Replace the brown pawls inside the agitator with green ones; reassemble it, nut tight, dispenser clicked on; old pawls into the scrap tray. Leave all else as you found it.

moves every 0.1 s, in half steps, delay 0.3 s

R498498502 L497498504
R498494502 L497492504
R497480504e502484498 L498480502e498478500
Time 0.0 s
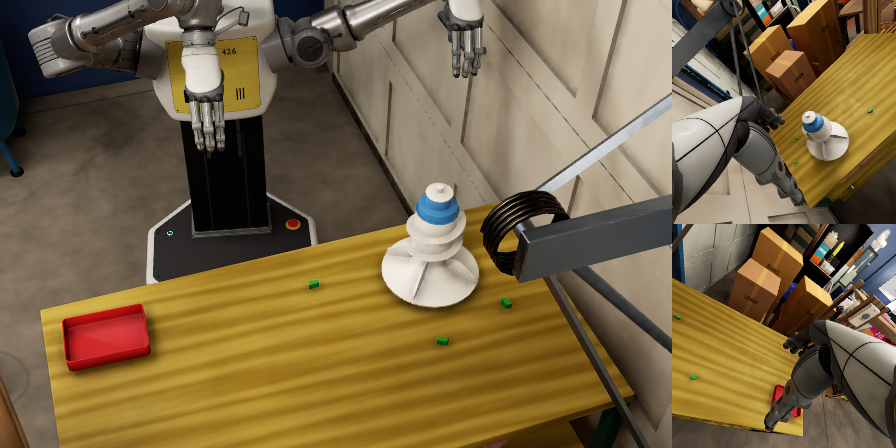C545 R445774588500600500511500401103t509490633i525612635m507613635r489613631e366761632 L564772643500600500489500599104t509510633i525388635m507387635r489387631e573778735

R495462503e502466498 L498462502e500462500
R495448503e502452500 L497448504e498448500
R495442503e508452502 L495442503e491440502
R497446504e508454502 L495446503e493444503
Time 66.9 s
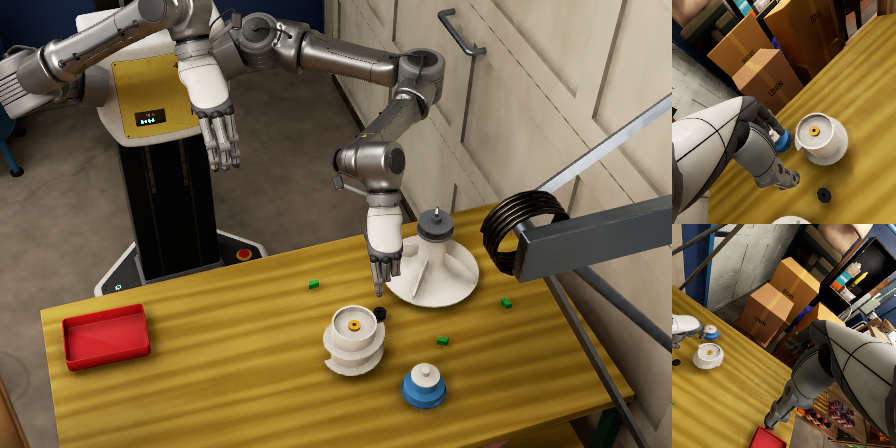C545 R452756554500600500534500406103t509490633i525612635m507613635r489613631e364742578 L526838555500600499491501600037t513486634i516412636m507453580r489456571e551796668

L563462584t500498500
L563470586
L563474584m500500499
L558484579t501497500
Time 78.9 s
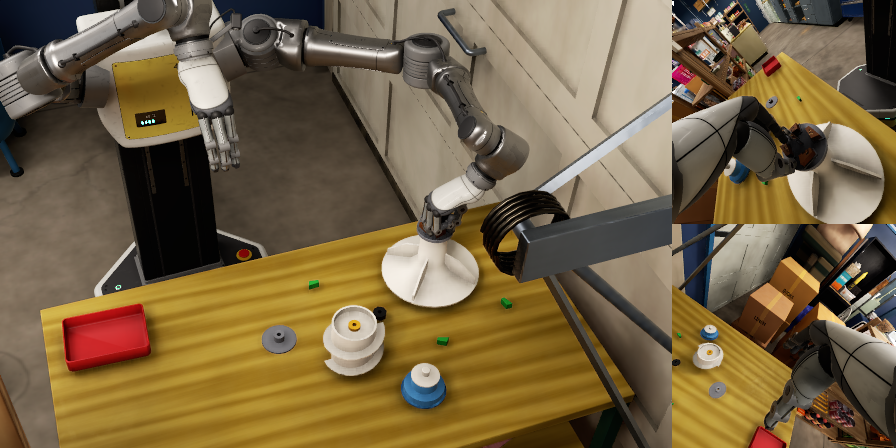C545 R452756554500600500534500406103t509490633i525612635m507613635r489613631e364742578 L558845589500600500596500528014t515471634i517428635m507453580r489456571e552795673

Lt500497500i500504500
Lt500501500i499500500
Lt500497499i500504499m500500499
Lt500492498i501508497m500500497r500500497
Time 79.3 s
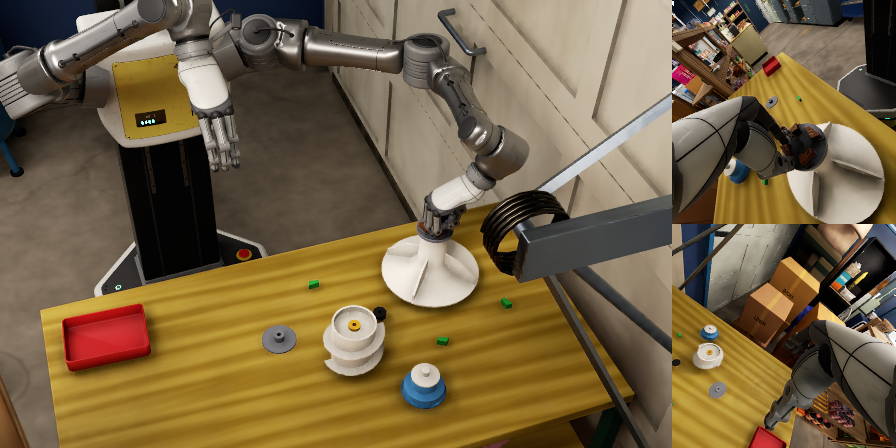C545 R452756554500600500534500406103t509490633i525612635m507613635r489613631e364742578 L558845589500600500596500528009t516468634i517432636m507453580r489456571e552795673

Lt501489497i502511496m500500496
Lt501490498i502510497r500500497
Lt501490497m500500497r500500497
Lt500490497m500500497r500500497
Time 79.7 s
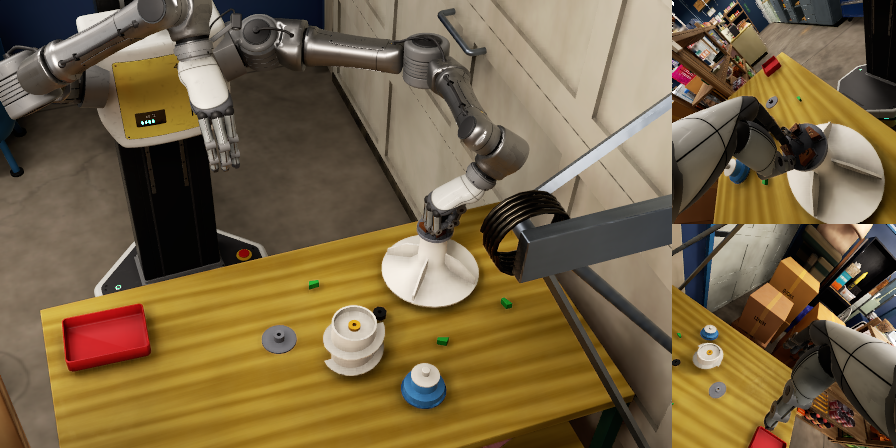C545 R452756554500600500534500406103t509490633i525612635m507613635r489613631e364742578 L558845589500600500596500528008t516467634i517433635m507453578r489456569e552795673

Lt501490497m500500497r500500497
Lt501491498i501510497m500500497r500499497
hold
L498496502t501491498m500500497r500499497
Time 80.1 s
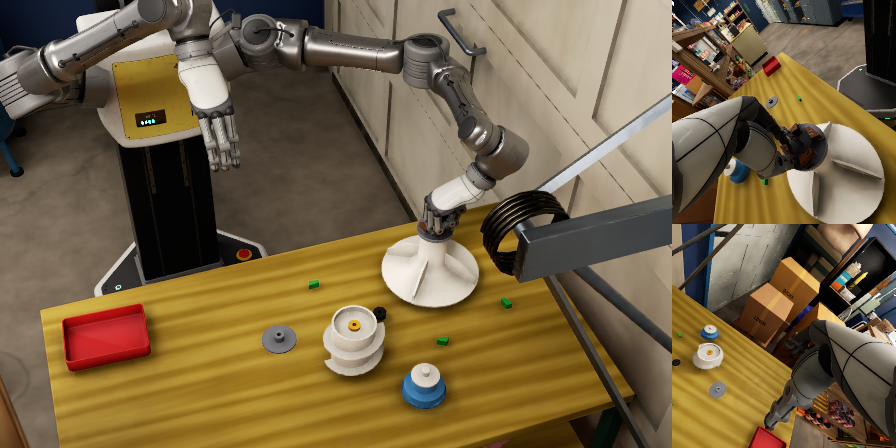C545 R452756554500600500534500406103t509490633i525612635m507613635r489613631e364742578 L558845589500600500596500528007t516466633i517433635m507453574r489456565e552795673

L498490502
L498484502t500490497m500500497r500499498
L498476502
L492472500500498500500t501490497m500499498r499499499
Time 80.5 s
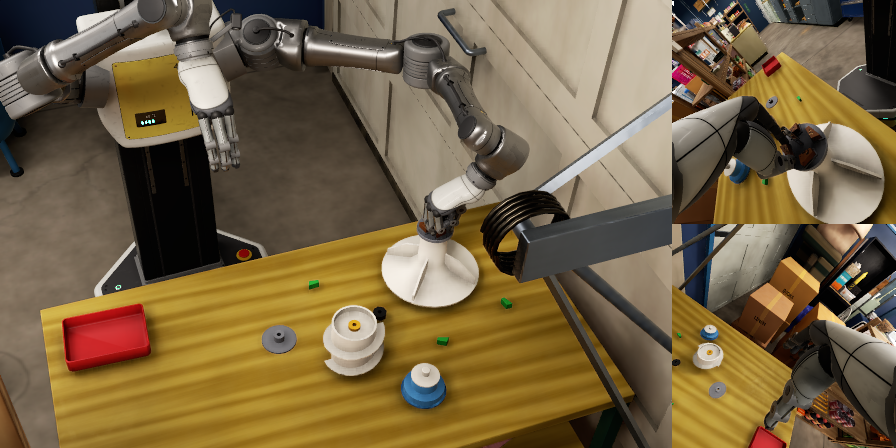C545 R452756554500600500534500406103t509490633i525612635m507613635r489613631e364742578 L559844589500600500596500528007t516467634i517433635m507453570r489455561e552795673

L470468496500496500500
L443466489500492500500
L416470481500490500500e500484508
L398480478500488500500e500488508
